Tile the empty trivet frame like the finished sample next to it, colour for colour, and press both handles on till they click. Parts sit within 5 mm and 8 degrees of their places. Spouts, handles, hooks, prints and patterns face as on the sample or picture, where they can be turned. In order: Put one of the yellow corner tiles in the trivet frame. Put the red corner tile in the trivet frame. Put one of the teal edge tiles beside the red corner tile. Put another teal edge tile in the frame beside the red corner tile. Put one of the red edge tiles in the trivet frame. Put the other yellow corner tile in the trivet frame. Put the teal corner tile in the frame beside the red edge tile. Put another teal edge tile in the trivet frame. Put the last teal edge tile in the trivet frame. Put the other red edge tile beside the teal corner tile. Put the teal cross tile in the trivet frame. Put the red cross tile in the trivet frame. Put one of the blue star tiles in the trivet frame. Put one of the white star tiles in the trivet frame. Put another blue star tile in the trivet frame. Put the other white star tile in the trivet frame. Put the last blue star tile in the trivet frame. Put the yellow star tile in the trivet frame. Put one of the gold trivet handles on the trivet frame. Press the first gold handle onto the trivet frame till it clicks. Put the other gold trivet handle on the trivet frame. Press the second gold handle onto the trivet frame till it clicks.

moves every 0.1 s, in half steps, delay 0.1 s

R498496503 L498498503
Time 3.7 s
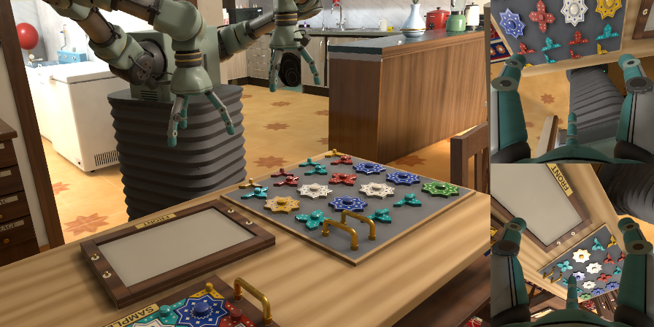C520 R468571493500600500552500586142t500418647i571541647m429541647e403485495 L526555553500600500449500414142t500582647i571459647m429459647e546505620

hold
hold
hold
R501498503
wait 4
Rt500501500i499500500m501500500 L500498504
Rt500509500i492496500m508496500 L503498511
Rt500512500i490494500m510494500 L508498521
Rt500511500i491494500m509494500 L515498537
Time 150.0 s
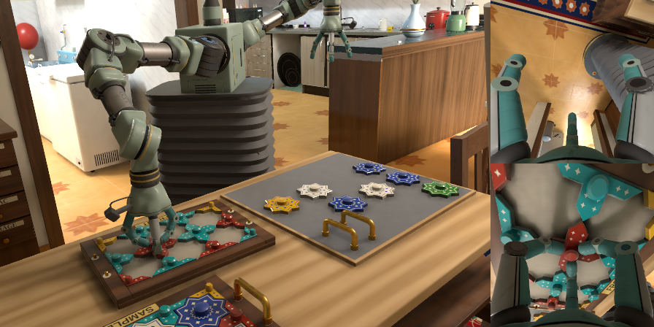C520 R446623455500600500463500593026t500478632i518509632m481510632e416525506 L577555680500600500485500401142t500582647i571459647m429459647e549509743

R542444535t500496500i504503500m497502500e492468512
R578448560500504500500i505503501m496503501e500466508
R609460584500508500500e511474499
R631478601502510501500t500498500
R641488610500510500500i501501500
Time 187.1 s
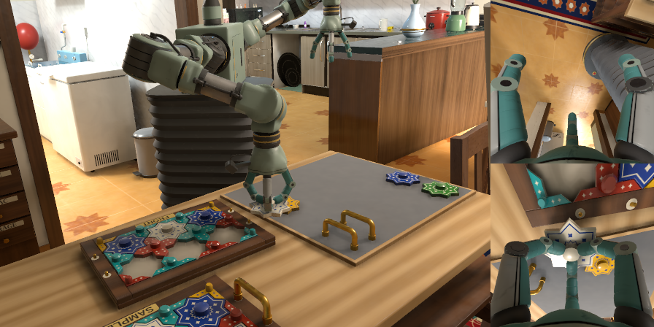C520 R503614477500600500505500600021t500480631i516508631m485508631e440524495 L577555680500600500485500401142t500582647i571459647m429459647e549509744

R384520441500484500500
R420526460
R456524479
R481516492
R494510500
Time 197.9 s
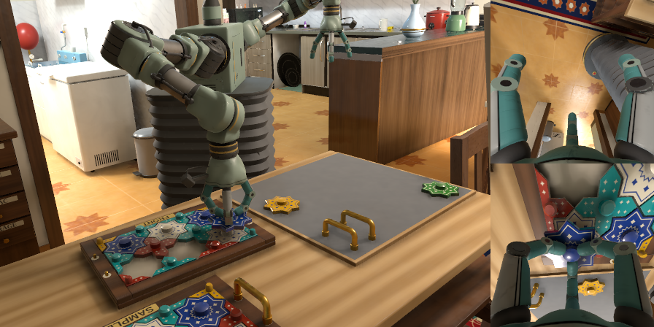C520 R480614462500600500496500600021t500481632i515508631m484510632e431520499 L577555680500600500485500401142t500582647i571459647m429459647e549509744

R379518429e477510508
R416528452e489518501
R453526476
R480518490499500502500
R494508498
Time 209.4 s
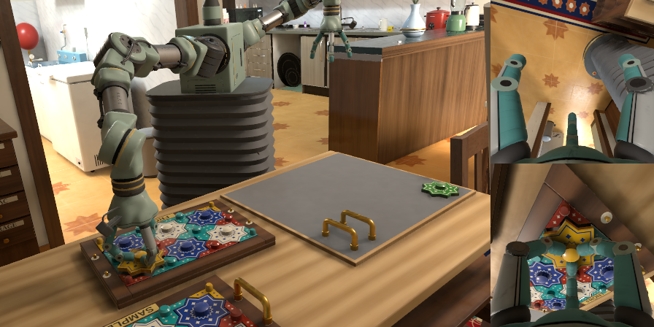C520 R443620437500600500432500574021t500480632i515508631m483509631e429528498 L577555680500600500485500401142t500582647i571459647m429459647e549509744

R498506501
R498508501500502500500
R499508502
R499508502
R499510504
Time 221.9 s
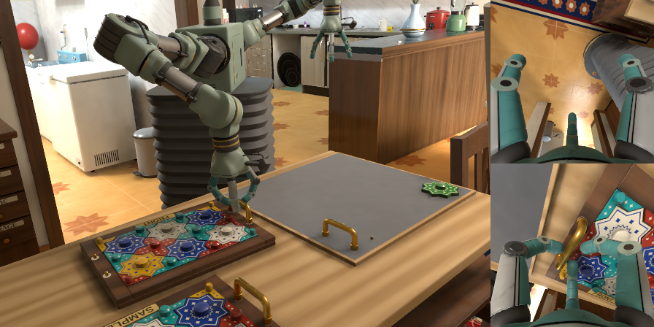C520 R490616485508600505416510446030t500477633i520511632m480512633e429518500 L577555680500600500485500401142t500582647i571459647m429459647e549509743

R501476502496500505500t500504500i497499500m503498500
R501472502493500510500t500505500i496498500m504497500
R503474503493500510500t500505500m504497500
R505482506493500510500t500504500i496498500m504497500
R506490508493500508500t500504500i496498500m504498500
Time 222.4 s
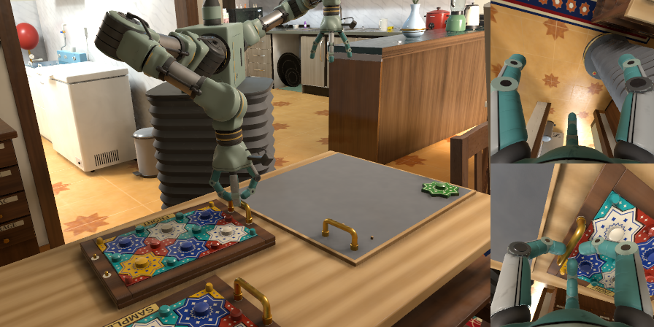C520 R490612485503600502416504446021t500482633i516509632m484509633e431516500 L577555680500600500485500401142t500582647i571459647m429459647e549509743

R506494508t500504500i496498500m504498500
Rt500504500i496498500m504498500
Rt500504500i496498500m504497500
Rt500504500i496498500m504497500
Rt500505500i496497500m505497500
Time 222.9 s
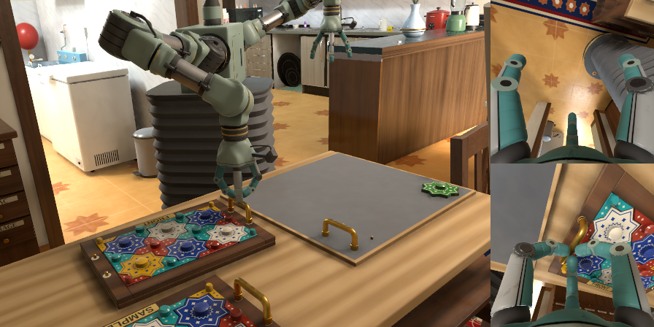C520 R491611486500600500416500446009t500488633i511507632m489506633e432516499 L578555680500600500485500401142t500582647i571459647m429459647e549509743

Rt500505500i496497500m505498500
Rt500505500i496497500m505498500
Rt500502500i498499500m502499500
Rt500503497i496498497m504497496
Rt500504497m505497496
R498500501
R498504501
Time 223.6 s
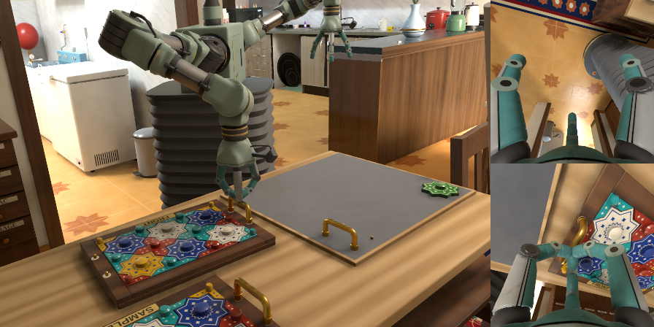C520 R491611486500600500416500446000t500493633i507504633m494504634e432516499 L577555680500600500485500401142t500582647i571459647m429459647e549509743

R498510501i496498498
R499512502
R499514502
R499518502t500512491i485491487m516490486
R498524501t500520482i475486473m525484472
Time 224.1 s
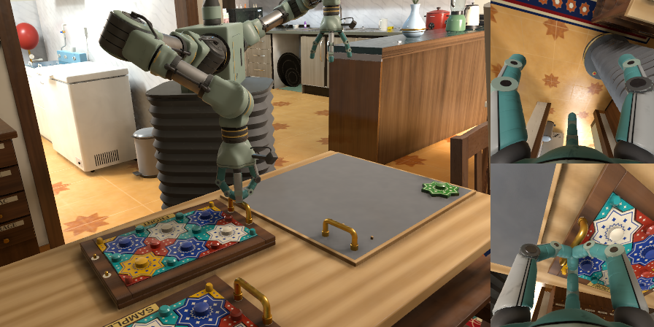C520 R491613486500600499416500446000t500494632i506504632m494504632e433516499 L577555681500600500485500401142t500582647i571459647m429459647e549509743

R498526499t500524477i471483464m529482463
R498526499i472484465m529483464
R500526500t500523479i472484466m529483465
hold
hold
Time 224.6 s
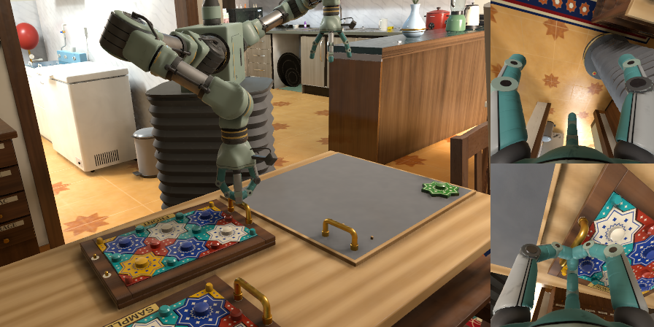C520 R491613486500600499416500446000t500495631i506503631m495504631e433517499 L577555681500600500485500401142t500582647i571459647m429459647e549509743

hold
R498518499t500520483i474485472m526484471
R498510499t500518484i476486475m525485474
R498500499t500511490i483490484m517489483
R498494499t500496498i499500496m501499496
R496492499t500484503i512507501m488506501
R496492499t500484503i513508502m486508502
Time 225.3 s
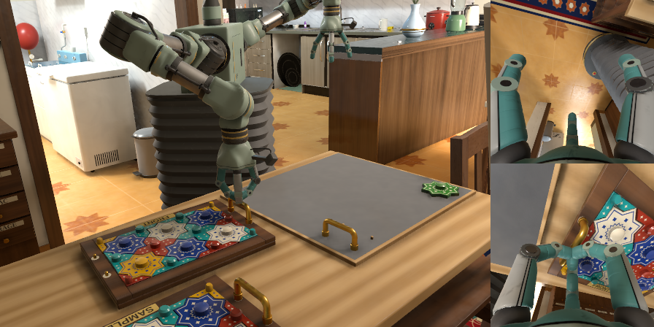C520 R491613486500600500416500446000t500492631i506503630m494503630e433516499 L578555680500600500485500401142t500582647i571459647m429459647e549509743

R492492500500500500500t500489502
R492494500
R492494498
R492498498e494508500
R494502498e496508499
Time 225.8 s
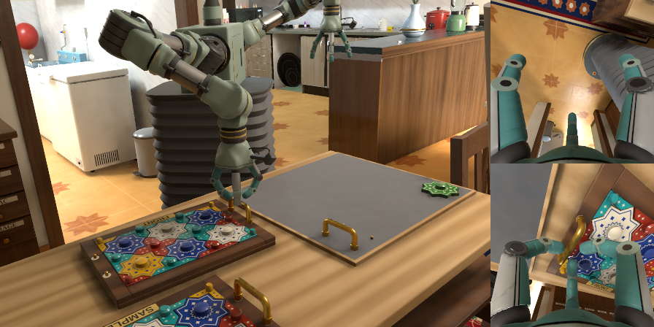C520 R490612485500600500416500446028t500478633i519511633m481511633e432516499 L577555680500600500485500401142t500582647i571459647m429459647e549509743

R496506501
R497510503
R499514504t500505500i496498500m504498500
R499514502t500506500m505497500
R499512502i496498500
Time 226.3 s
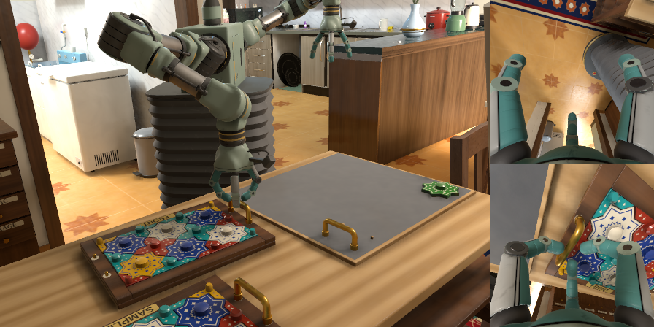C520 R490614485500600500416500446024t500481633i517510633m482510633e432517499 L577555680500600500485500401142t500582647i571459647m429459647e549509743

Rt500499500i496497500m505497500
R496504501i496497500m505497500
Ri496497500m505497500
Ri495498500m505497500
Ri495498500m505497500
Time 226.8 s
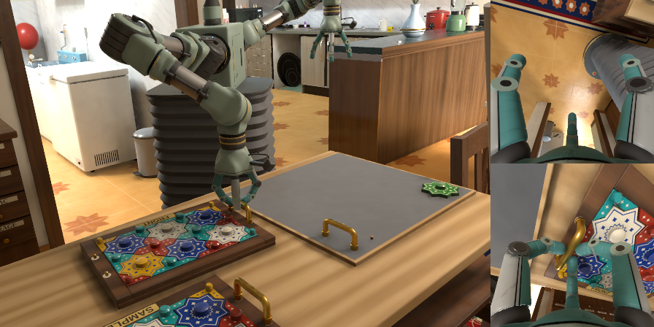C520 R490616485500600500416500446014t500480633i512506633m489506633e433518499 L577555680500600500485500401142t500582647i571459647m429459647e549509743

Ri495498499m505497499
Ri495497500m506496499
Rt500504498i498498498m503498497
Rt500506497i497497496m504496495
Rt500507497i496496495m505496494
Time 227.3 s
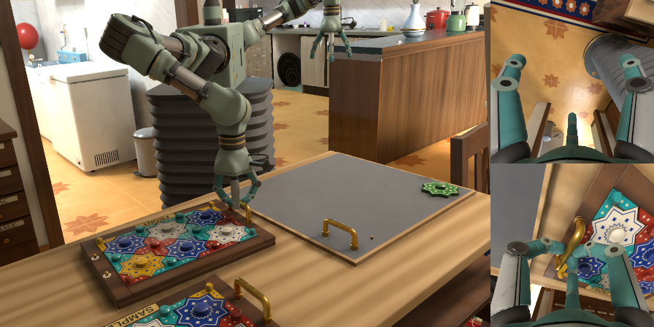C520 R490616485500600500416500446008t500481633i507505633m493505633e433518498 L577555680500600500485500401142t500582647i571459647m429459647e549509743

hold
hold
R499494502t500505497
R499492502
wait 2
Rt500504498i497497498m503496497
Rt500501499i499499499m501499499
Rt500499500i501500500m499500500
Rt500498500i502501500m498501500
Rt500497499i503501499m497501499
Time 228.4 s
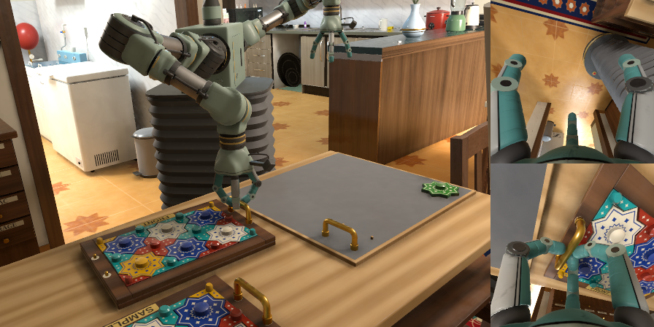C520 R490616485500600500416500446011t500480633i508506633m492506633e433517499 L577555680500600500485500401142t500582647i571459647m429459647e549509744

Rt500496499i504502499m496502499
Rt500495500i512506500m487506499
Rt500498500i510505501
Rt500501500m493503500
hold
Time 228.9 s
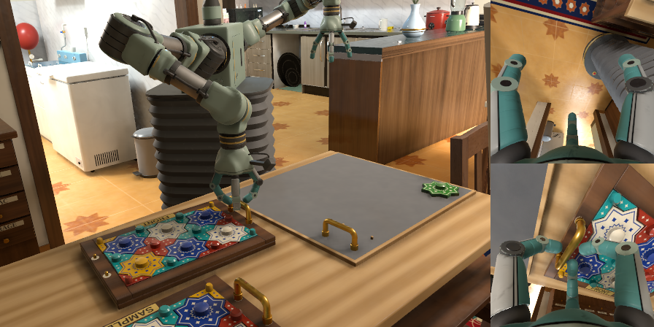C520 R490615485500600500416500446030t500475632i518511632m481512632e433517499 L577555680500600500485500401142t500582647i571459647m429459647e549509743

Rt500502500i501500500
R498498501
hold
hold
R498498501
hold
R498498501
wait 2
R498486501
R502474501
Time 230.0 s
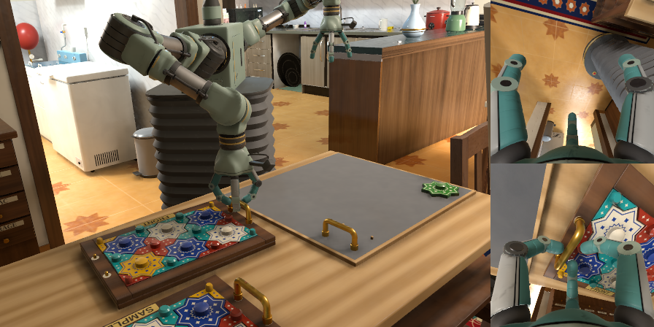C520 R490616485500600500416500446029t500477632i519511633m481512632e433517499 L577555680500600500485500401142t500582647i571459647m429459647e549509743

R521454492
R550442477500498500500
R595446455500494500500t500501500
R631462436500492500500
R656480425500490500500
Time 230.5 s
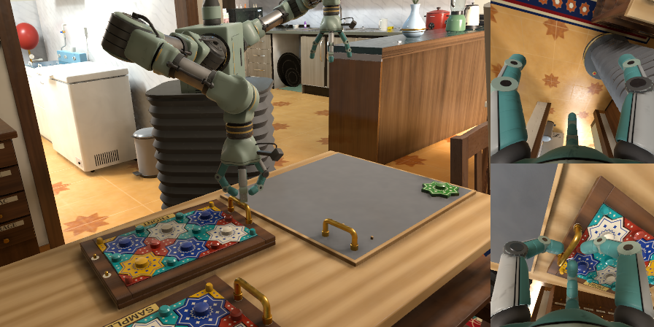C520 R499607480500600500417500444029t500478632i519511633m481512632e440520495 L577555680500600500485500401142t500582647i571459647m429459647e549509743

R667492420500490500500
R667498420499490498500
R660504424501490498500e669652491
R635514438
R609520455
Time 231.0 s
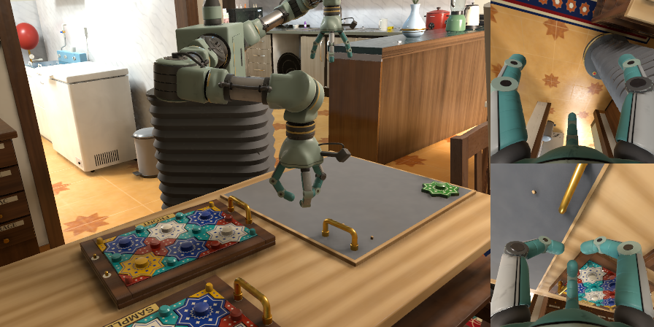C520 R529606464500600500421500439028t500478632i519511633m481511632e463543490 L578555680500600500485500401142t500582647i571459647m429459647e549509744

R569518472
R534512485496498501500
R510506495
hold
hold
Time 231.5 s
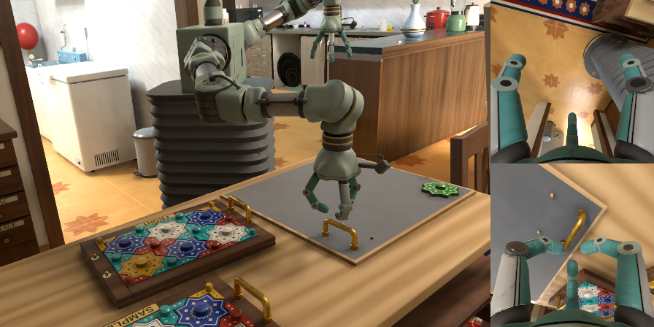C520 R544610458500600500422500437028t500478632i519511633m481511632e482553492 L577555680500600500485500401142t500582647i571459647m429459647e549509744

hold
R499498502
hold
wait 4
R497494503
hold
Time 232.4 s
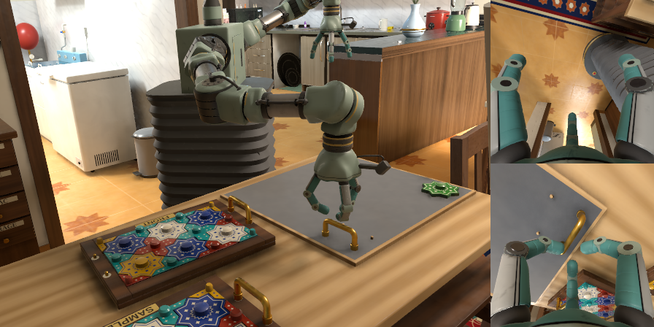C520 R544611458500600500422500437028t500478632i519511633m481511632e482553492 L577555680500600500485500401142t500582647i571459647m429459647e549509744

hold
hold
hold
R500512500
R501530498
R503542497
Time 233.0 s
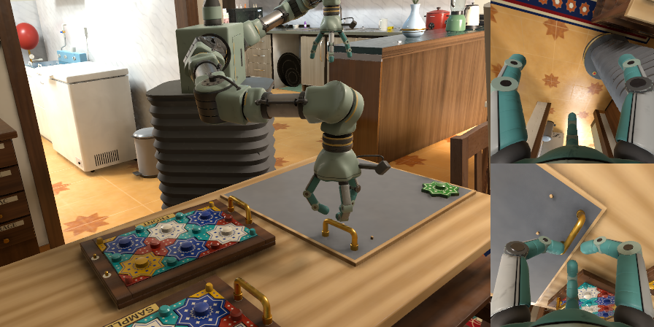C520 R544612458500600500422500437028t500478632i519511633m481511632e482553492 L577555680500600500485500401142t500582647i571459647m429459647e549509744

R501542496t500504500i496498500m503498500
R501534498m504498500
R500522500t500504500i496497500m504498500
Rt500503500i496497500m504498500
Rt500498500i496497500m504497500
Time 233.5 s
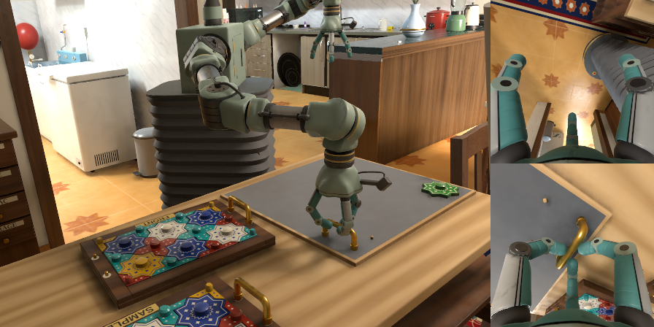C520 R545619457500600500422500437019t500483632i515509633m485509632e484556493 L578555680500600500485500401142t500582647i571459647m429459647e549509744

R497498503i499500500m504497500
Ri501501500m504497500
Rm504498500
Rt500501500i499499499m500500499
Rt500503499i495497498m502498498
Rt500505498i493495496m504497496
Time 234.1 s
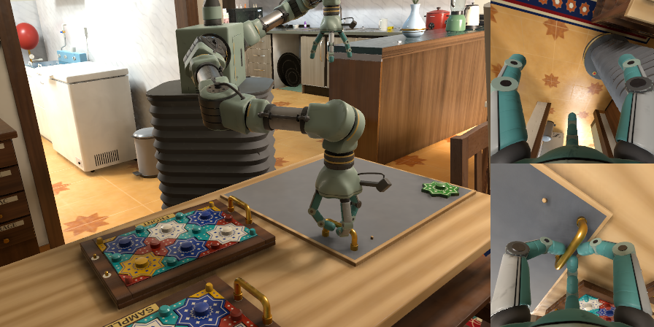C520 R544619457500600500422500437017t500480632i514509633m489507633e483556493 L577555680500600500485500401142t500582647i571459647m429459647e549509744

Ri494496496m505497496
Rt500505498i495497497m505496497
hold
Rt500506498
R498490501m503497498
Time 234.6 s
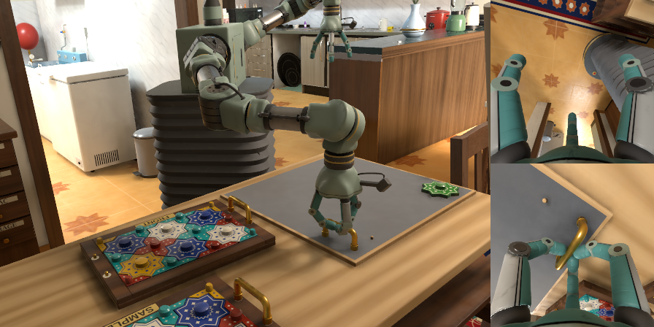C520 R544619457500600500422500437009t500482632i508506630m492506631e483556493 L577555680500600500485500401142t500582647i571459647m429459647e549509744

R498480501
R489460501
R471438498
R438428492
R394436485501502498500
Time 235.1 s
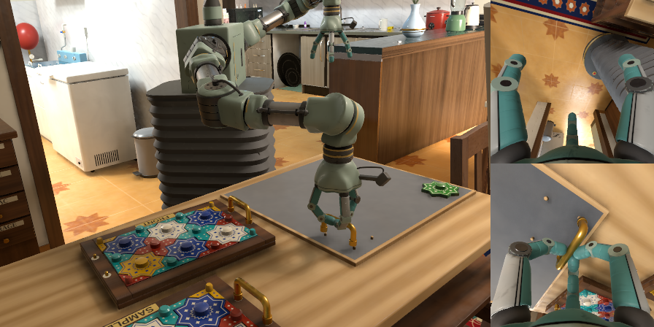C520 R543615457500600500422500437009t500483633i508506630m493506631e482554492 L578555680500600500485500401142t500582647i571459647m429459647e549509744

R356454480
R332474476502504499500
R326484476
R324490475502504499500
R326492476
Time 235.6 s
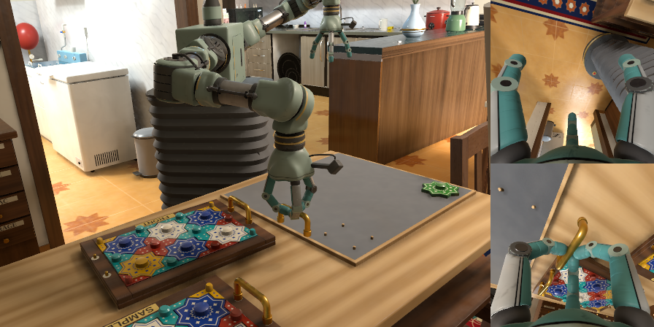C520 R513607451500600500421500438009t500483633i508506630m493506631e453532491 L577555680500600500485500401142t500582647i571459647m429459647e549509744

R324494475
R322494475501504498500e418436532
R320496474501504496500e422456531
R320496474e426472530
R320496474502504499500e435484529
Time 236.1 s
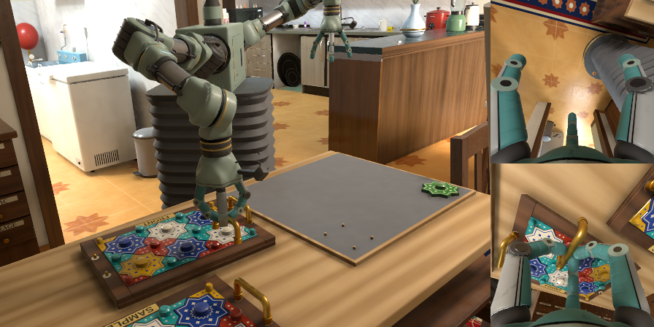C520 R478606446502600501420502440009t500483633i508506630m493506631e435518497 L577555680500600500485500401142t500582647i571459647m429459647e549509744

R320496474e443496525
R322496475502504501500e448508522
R322498475
R326500476501504498500
R342508478
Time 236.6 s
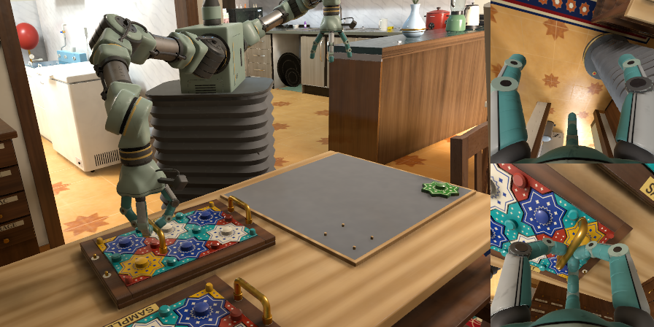C520 R442607440503600502419504442009t500483633i508506630m493506631e424520502 L577555680500600500485500401142t500582647i571459647m429459647e549509744

R374520482
R414528487
R454526495
R480518498
R493508502
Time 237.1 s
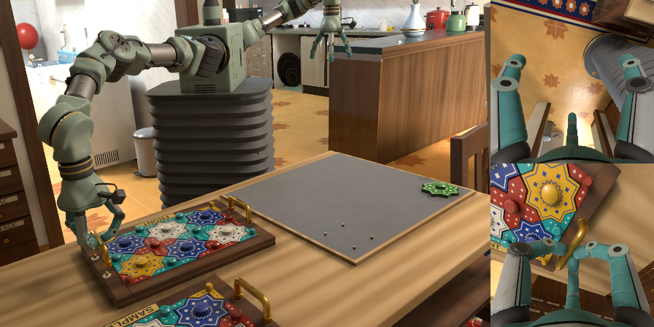C520 R421611437504600502418505443009t500483633i508506630m493506631e423528501 L577555680500600500485500401142t500582647i571459647m429459647e549509744

hold
hold
hold
R499498502
hold
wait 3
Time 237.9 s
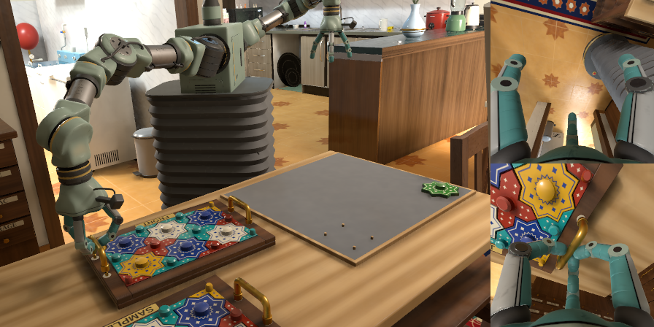C520 R421613437504600502418504443009t500483633i508506630m493506631e423528501 L577555680500600500485500401142t500582647i571459647m429459647e549509744

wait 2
R499498504500502500500
R498500506
R498504506
R499506504
R499508502
R499510502
R499510502
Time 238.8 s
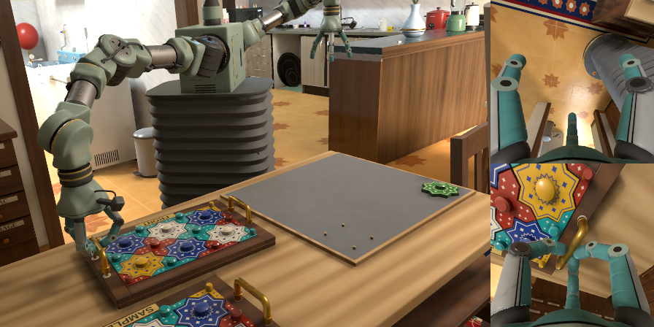C520 R421614437504600502418504444009t500483633i508506630m493506631e423529501 L577555680500600500485500401142t500582647i571459647m429459647e549509744

R499508504
hold
hold
R498498501
hold
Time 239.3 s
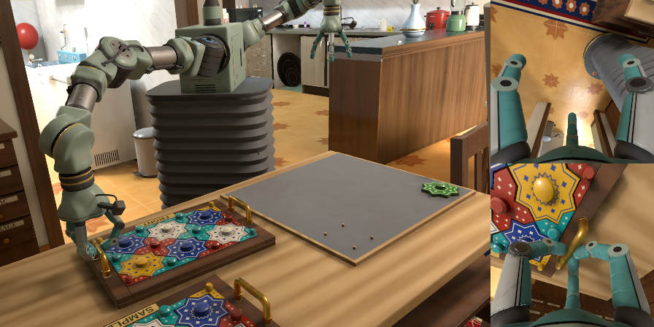C520 R421616437504600502418504444009t500483633i508506630m493506631e423530501 L577555680500600500485500401142t500582647i571459647m429459647e549509744

hold
hold
Rt500503498m502497498
Rt500501499i499499499m501499499
Rt500499500i501500500m499500500
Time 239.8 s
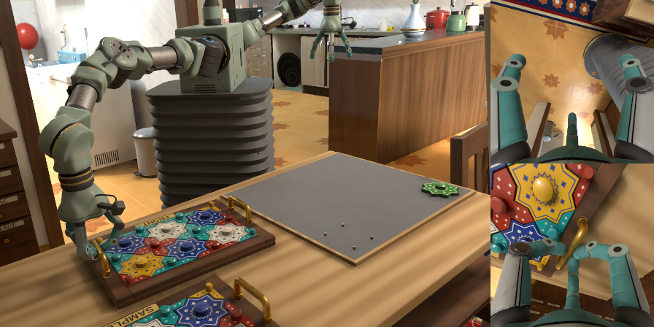C520 R421616437504600502418504444009t500482633i508506630m493506631e423530501 L577555680500600500485500401142t500582647i571459647m429459647e549509743

Rt500498500i502501500m498501500
Rt500497500i503502500m497502500
Rt500496499i504502500m496502500
Rt500494499i509504501m490505501
Rt500498500i509504502m491504502
Ri507503502
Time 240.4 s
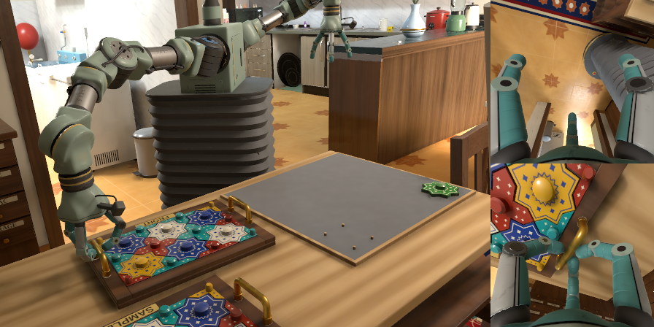C520 R421616437504600502418504444023t500476632i514509630m486510631e423530501 L577555680500600500485500401142t500582647i571459647m429459647e549509743

Ri504501502m496501501
hold
R498496499
R499492498
R501484498
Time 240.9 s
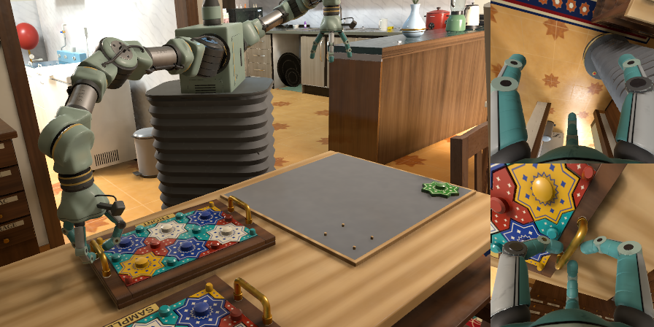C520 R421616437504600502418504444030t500477633i520511632m480512632e423530501 L577555680500600500485500401142t500582647i571459647m429459647e549509744

R500476500499500502500t500505500i496498500m503498500
R501474502497500503500t500506500m504497500
R501474504496500505500t500506500i496498500m504497500
R504482507496500505500t500504500i496498500m504497500
R506488508t500504500i496498500m504498500
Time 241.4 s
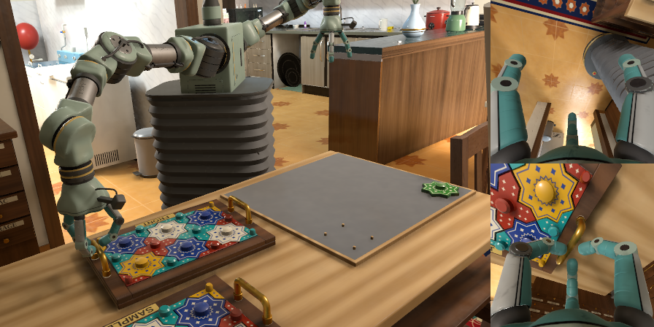C520 R421612437501600501417501444019t500483633i515509633m484509633e423526502 L577555680500600500485500401142t500582647i571459647m429459647e549509744

R507494506t500504500i496497500m504498500
Rt500504500i496497500m504498500
Rt500504500i496497500m504497500
Rt500505500i495498500m504497500
Rt500505500i495498500m504497500
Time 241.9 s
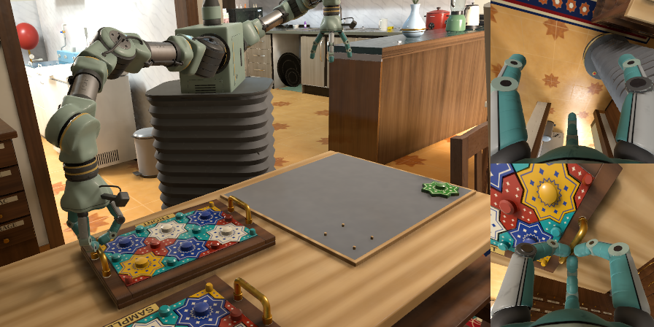C520 R422611437500600501417501444005t500490633i509505633m490505633e422525502 L577555680500600500485500401142t500582647i571459647m429459647e549509743

Rt500505500i495498500m505498500
Rt500505500i496497500m505498500
Rt500502498i498498498m502499498
Rt500504497i495497496m504497496
Rm505497496
R499500502
R499506502t500504498
R499510502
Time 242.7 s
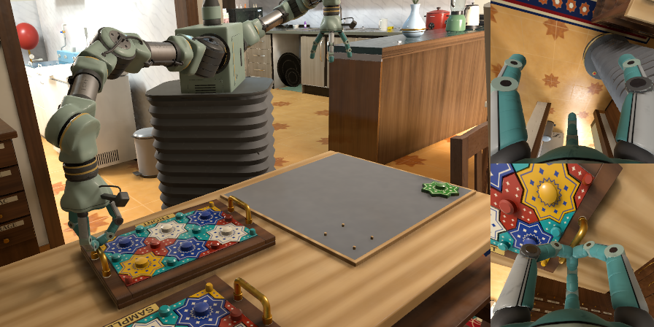C520 R422612437500600501417501444000t500493633i506505633m493504633e422525502 L577555680500600500485500401142t500582647i571459647m429459647e549509744

R499514504
R501518504t500508495i490493493m509494493
R501522504t500517486i479486479m521488480
R501528502t500524478i471482465m528483466
R499530502t500524477i471482463m529483464
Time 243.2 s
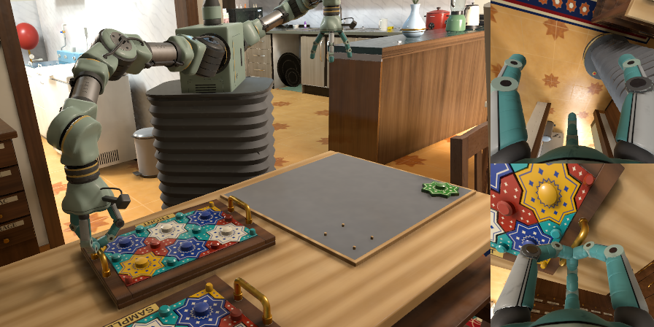C520 R422613437500600500417500444000t500495632i505504632m494503631e422526502 L578555681500600500485500401142t500582647i571459647m429459647e549509743

R501532502i471482464m529484465
hold
hold
Ri471482465
hold
R501532502502498501500
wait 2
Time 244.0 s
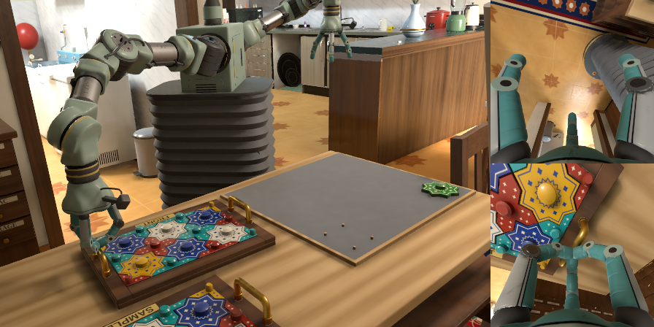C520 R422613437500600499417499444000t500495631i505504631m494503631e423527501 L578555681500600500485500401142t500582647i571459647m429459647e549509743

hold
R499522502t500523480i472483467m528484468
R499512502t500521482i474484471m526485472
R498502501t500513489i481488481m519489482
R498494501t500496498i499498495m502499495
R496492501t500485501i512506501m488507501
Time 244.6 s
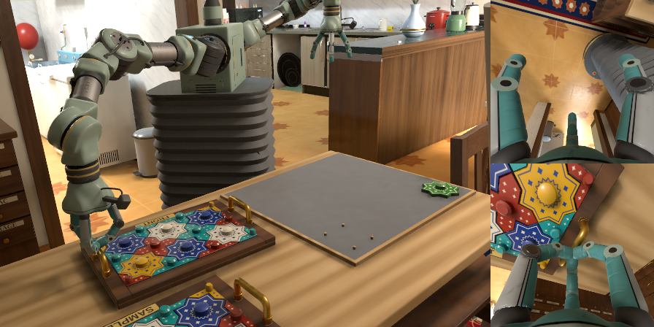C520 R422613437500600500417500444000t500495631i505504631m494503631e422526502 L578555680500600500485500401142t500582647i571459647m429459647e549509743

R496490501t500484502i514507502m487508502
R494490500
R494492500
R492496498t500499500
Ri501501500
